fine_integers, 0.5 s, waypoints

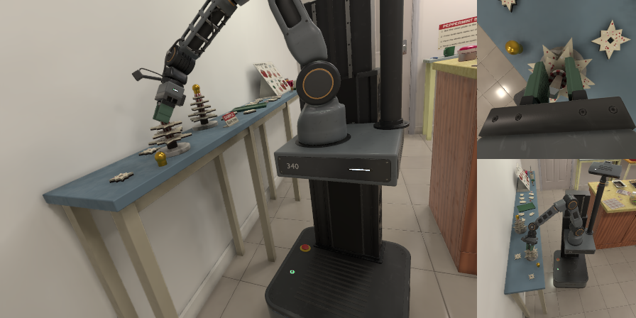R 299 -408 977, 54 -20 -82, -35 -94 0, 26. Base. Camera 752 226 1042, -74 -60 -32, -57 80 -20
29904,-40755,97700,28493,-5121,9090,2560,0,0,0

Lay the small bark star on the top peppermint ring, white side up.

30646,-42249,102299,28914,-3877,9327,7318,-2,0,-1
